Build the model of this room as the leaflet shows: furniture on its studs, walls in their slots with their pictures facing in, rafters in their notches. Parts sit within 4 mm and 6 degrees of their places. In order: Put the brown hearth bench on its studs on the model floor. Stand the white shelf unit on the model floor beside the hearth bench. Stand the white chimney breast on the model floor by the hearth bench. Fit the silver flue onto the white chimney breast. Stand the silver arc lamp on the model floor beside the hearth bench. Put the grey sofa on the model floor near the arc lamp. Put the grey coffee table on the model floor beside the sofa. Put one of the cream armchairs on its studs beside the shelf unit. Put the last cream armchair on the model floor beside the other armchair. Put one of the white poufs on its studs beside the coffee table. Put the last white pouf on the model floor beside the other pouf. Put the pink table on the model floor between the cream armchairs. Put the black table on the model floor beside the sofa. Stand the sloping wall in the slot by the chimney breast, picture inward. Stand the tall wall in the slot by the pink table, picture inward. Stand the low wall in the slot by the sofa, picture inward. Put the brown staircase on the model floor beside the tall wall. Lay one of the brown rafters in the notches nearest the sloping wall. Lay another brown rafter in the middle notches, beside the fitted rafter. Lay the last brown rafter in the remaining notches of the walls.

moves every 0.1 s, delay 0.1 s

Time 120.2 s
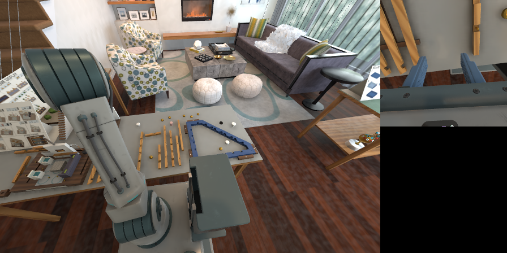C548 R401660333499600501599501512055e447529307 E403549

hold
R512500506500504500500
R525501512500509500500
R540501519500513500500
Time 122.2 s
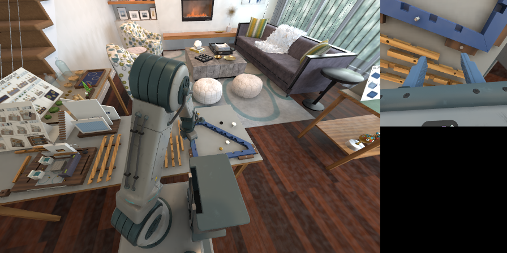C548 R503663366500600501552501415055e489536313 E403549

R560501513500519500500e528516507
R561501512500519499500
R561502512501519499500
R560503513501519500500
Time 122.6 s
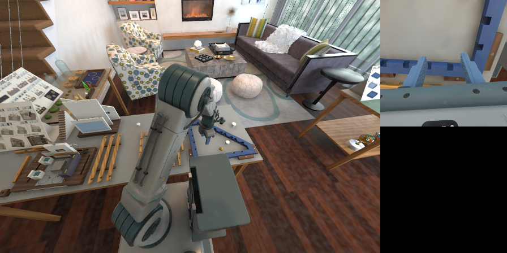C548 R529663372500600500526500403055e501544317 E403549

R560504513500519500500
R558506513500519500500
R554510511500517499500
R541514508500513499500e515527516
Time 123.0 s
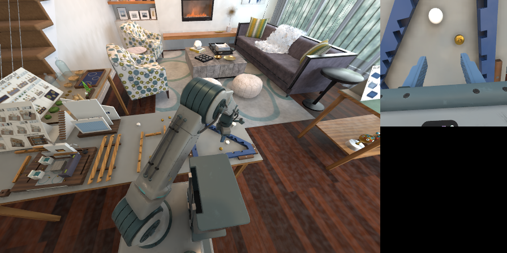C548 R554666378500600501498501400055e512556322 E403549

R525516505500508499500e508521514
R510511503e504511507
Re501503502
R500499500501500500500
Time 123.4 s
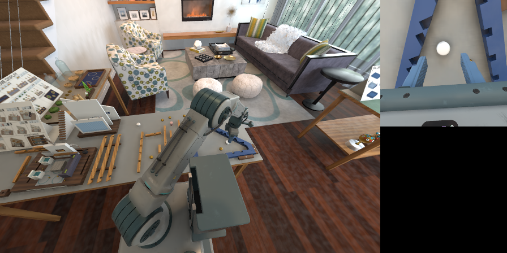C548 R564671379500600500488500401055e514562326 E403549

hold
hold
R500510501500500500497
R500520501500500500497
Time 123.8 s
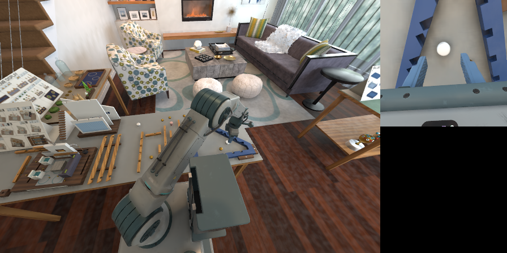C548 R564671380500600501488501401055e515563326 E403549

R499526500
R499525500
R499521500
R500515500
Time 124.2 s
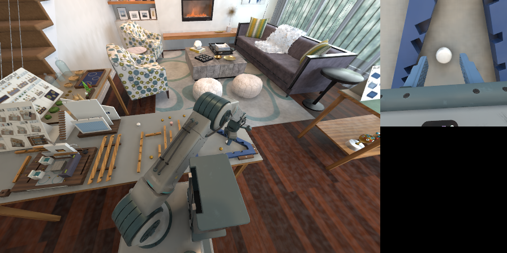C548 R563682380500600501488501401052e517568329 E403549

R500508500
hold
hold
R500499500500500499460
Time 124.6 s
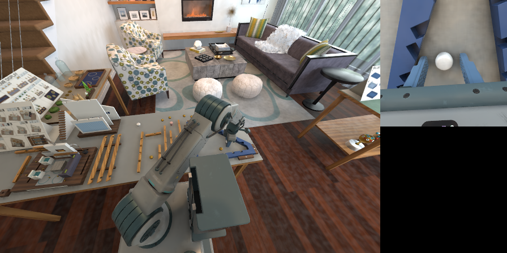C548 R564685380500600501488501401052e518570329 E403549

R500499499500500499460
R500500500500500500463
R500500500
hold
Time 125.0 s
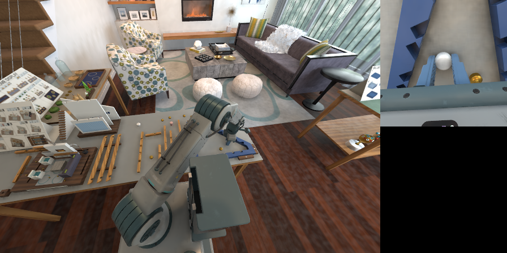C548 R564685380501600501488501401025e517569329 E403549

hold
R500490500
R498479500
R490464497500498500500
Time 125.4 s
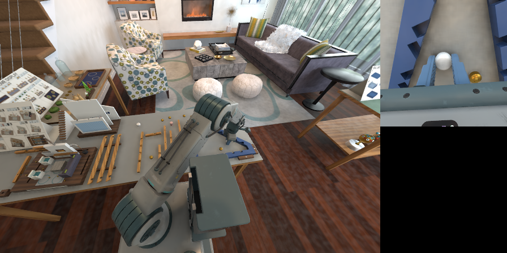C548 R563680380501600501488501401025e516567328 E403549

R479456494500495500500
R463459491500491500500
R449470488499488500500
R441483486499486500500
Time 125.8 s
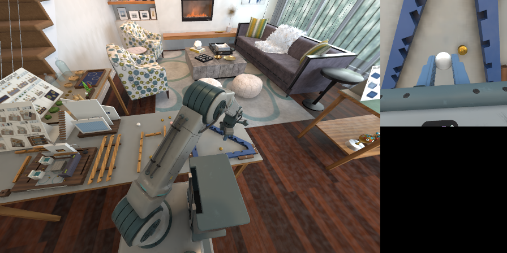C548 R549664376501600501500501400025e506550321 E403549

R437492485499486501500
R436498484499486501500
R436500484500485501500
R436500485500485500500
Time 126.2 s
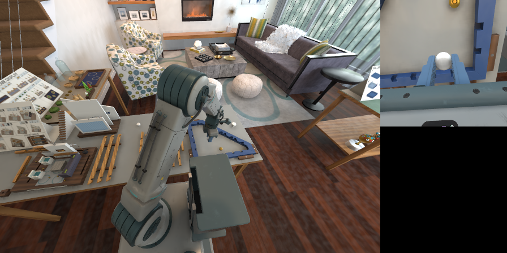C548 R522662369501600501521501402025e493539315 E403549

R436500485500485500500
R436500485500485501500
R437500485499486501500
R437500485499486500500
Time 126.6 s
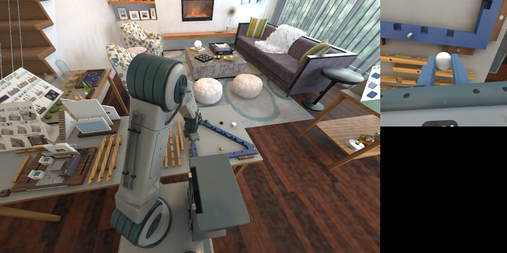C548 R494662363500600501542501409025e481533311 E403549

R436501485500485500500
R436500484500485500500
R437500484500486501500
R437500485500486501500
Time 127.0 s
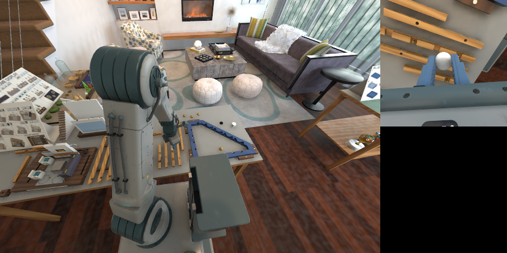C548 R467662356500600501561501420025e469529308 E403549

R436501485500485501500
R436500485499485500500
R437500485500485500500
R437500485500485500500
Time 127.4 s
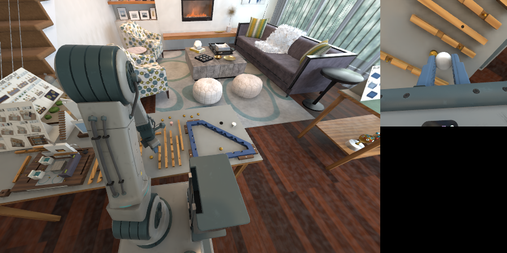C548 R440663349500600501577501436025e458528307 E403549

R436500484500486501500
R436501485500486501500
R436501485500485500500
R437500485499485500500
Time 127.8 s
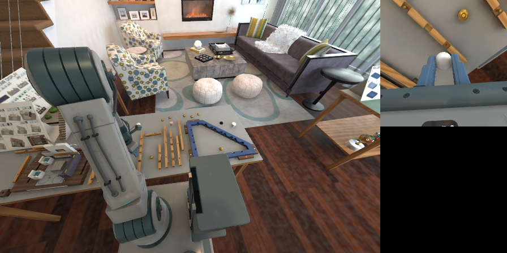C548 R412663342500600501589501454025e445530307 E403549

R436500485500485501500
R437500485500486501500
R436500484500486500500
R436500485500485500500
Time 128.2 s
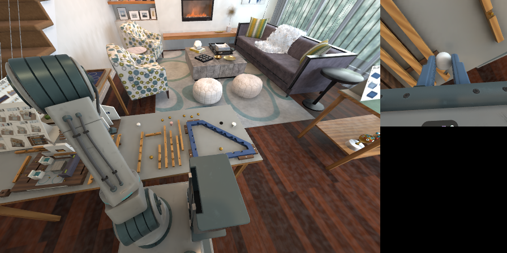C548 R385663335500600501596500474025e432534309 E403549

R436501485500485501500
R437501485500486501500
R437500485500486501500
R436500485500485500500
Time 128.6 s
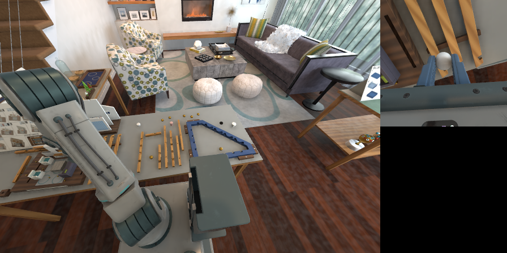C548 R357663328499600500600501495025e418542311 E403549

R437500485500485500500
R437500484500485501500
R437501485500485501500
R437503485500486501500
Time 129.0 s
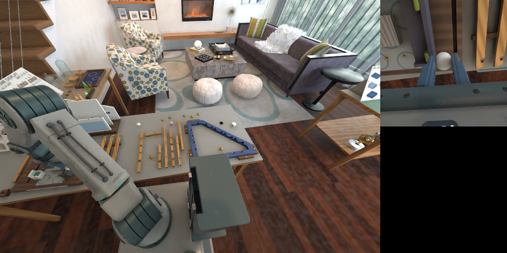C548 R330663321500600500598500518025e403554311 E403549

R437507485500486501500
R444515487500487501500
R455522489501490501500
R473524494501494501500
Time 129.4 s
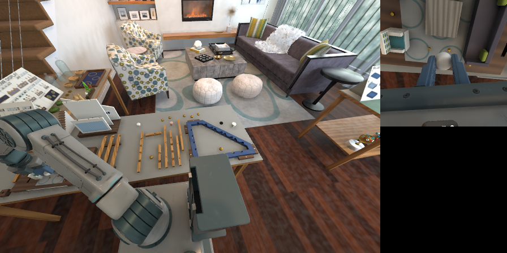C548 R307669315500600500594500535025e387572308 E403549

R489521497
R498512501500499500500
R500504501
hold
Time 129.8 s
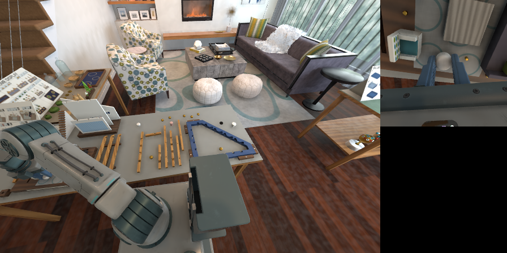C548 R304675314499600500593500538025e384577308 E403549

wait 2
R500500500
R500501500
R500503500
R500505500
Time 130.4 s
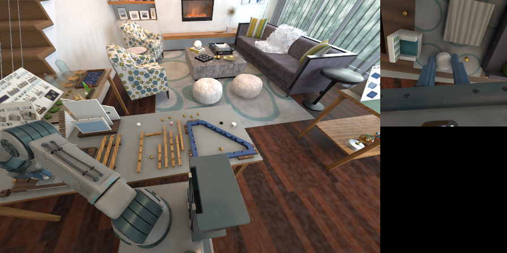C548 R304675314500600500593500538025e384578308 E403549

R500505500
R500504500
R500504500
R500505500
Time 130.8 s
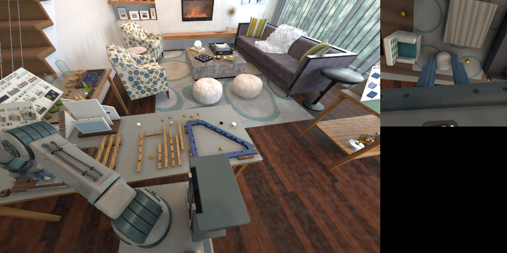C548 R304677314500600500593500538025e383579308 E403549

R500505500
R500503500
R500503500
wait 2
R500500500
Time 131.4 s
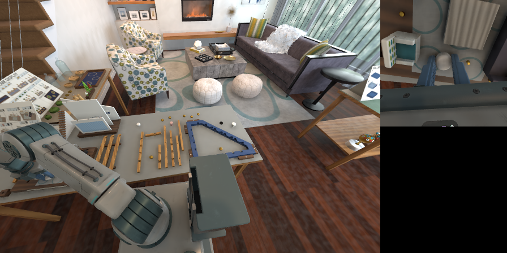C548 R304678314500600500593500538025e383579308 E403549

hold
hold
hold
R500500500500500500511
hold
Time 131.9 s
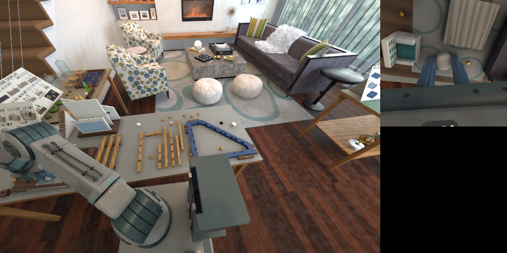C548 R304678314499600500593500538025e383579308 E403549

hold
hold
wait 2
R500489500
R501477501
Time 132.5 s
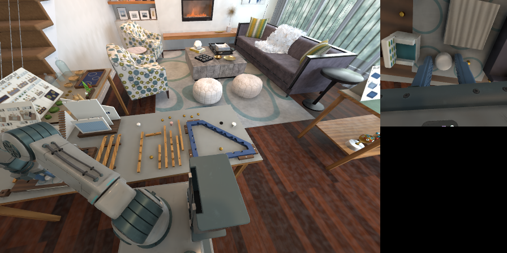C548 R304678314500600500593500538036e383578308 E403549

R503460503500501500500
R506450507500502500500
R513446515500505500500
R522450524500508500520
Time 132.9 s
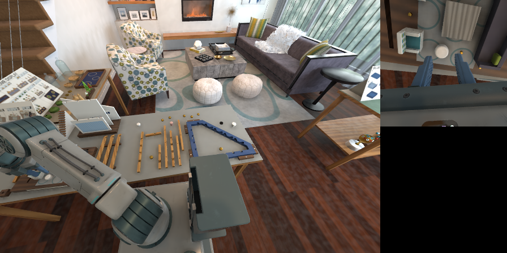C548 R306660316499600500593501536036e390567308 E403549

R531463534500511500500
R537477541500513500500
R541492545499514500500
R542501546499515500500
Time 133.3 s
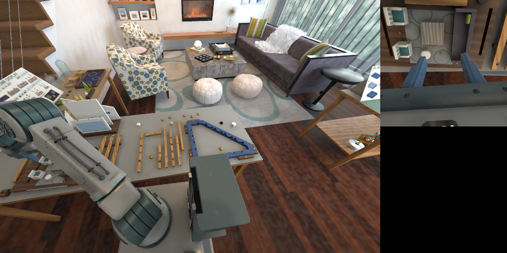C548 R319646332499600501598501519056e402556313 E403549

R542505546500515499500
R541505546500515499500
R542505546500515500500
R542506547500515500500
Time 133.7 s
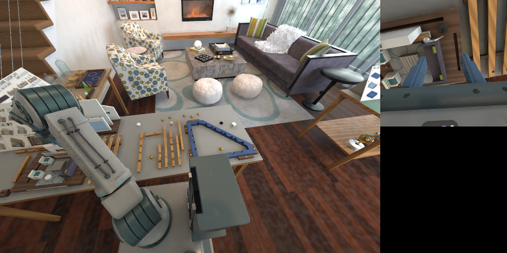C548 R337648352499600500600501497056e413552320 E403549

R542506547500515500500
R542506546500515500500
R542505546500515500500
R542505546500514499500
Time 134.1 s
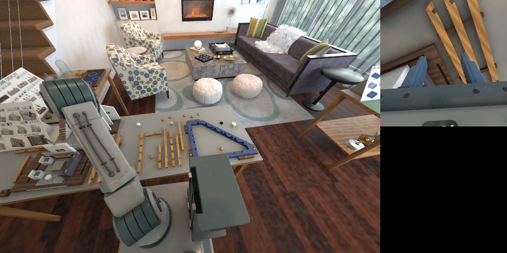C548 R355651372499600500597501475056e421553327 E403549

R541506546500514499500
R542506547501515500500
R542505546501515500500
R542506546500515500500
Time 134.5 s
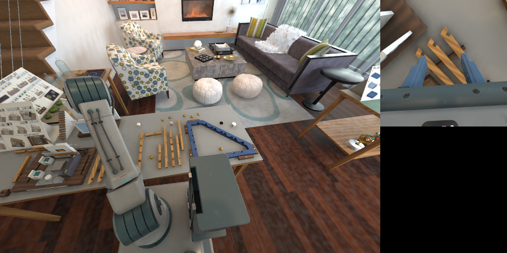C548 R373653392499600501589501454056e428556334 E403549

R541510546500515500500
R541515545500514500500
R536524540500513500500
R530532533500511500500
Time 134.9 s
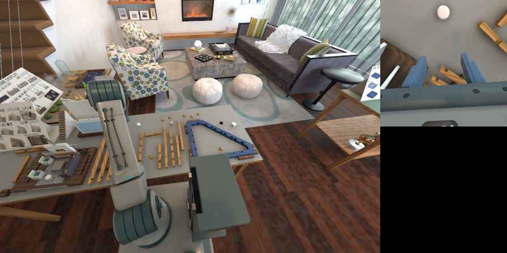C548 R390658412499600500577501436056e434566344 E403549

R519533521501507500500
R509528510501503500500
R502516503
hold
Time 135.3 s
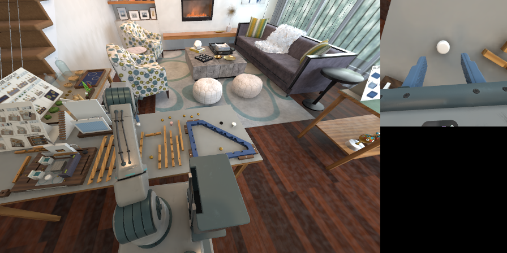C548 R397671420500600500571501430056e435575349 E403549

hold
R500499499
R500501499500501500497
R500507500500508500500
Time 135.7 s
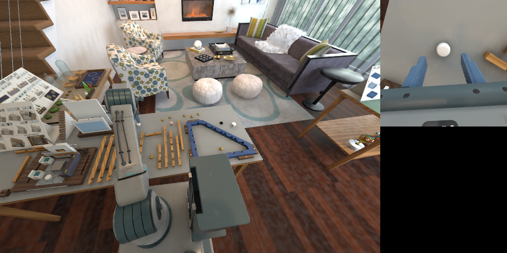C548 R397671420500600501571501430056e435574349 E403549

R499515500500515500500
R499522499500517500500
R500526499500516500500
R500523499500510500500
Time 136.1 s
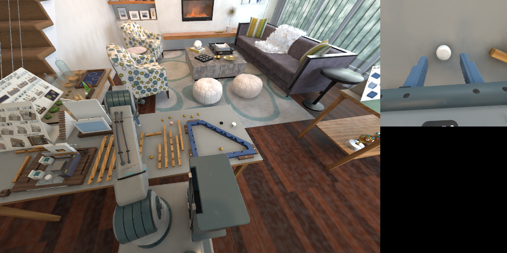C548 R397679419500600501556501417053e432579350 E403549

R499517500
R499509500
hold
hold
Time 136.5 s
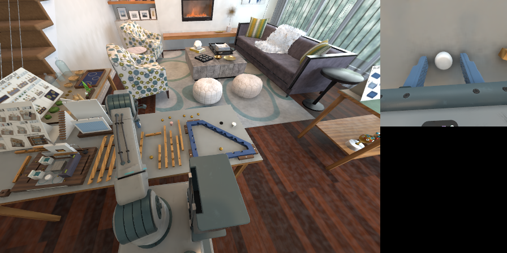C548 R397685419500600501551501414053e432582351 E403549

R501500500500500500460
R501500500500500500460
R500500500500500500462
hold
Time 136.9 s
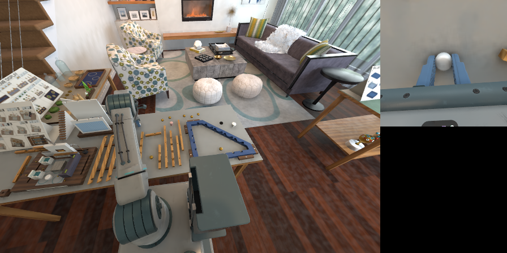C548 R397685420500600501551501414025e432582351 E403549

hold
hold
R500491500
R499480498
R495465493
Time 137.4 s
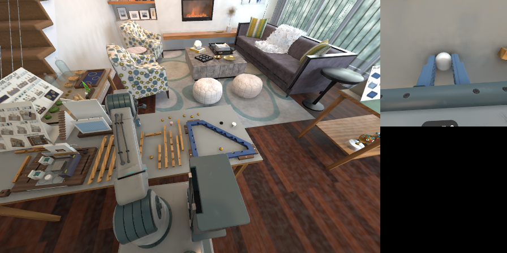C548 R397681419500600501551501414025e432579350 E403549

R489455487500499500500
R480454476500497500500
R472462465500496500500
R466472457500495500500e491469476
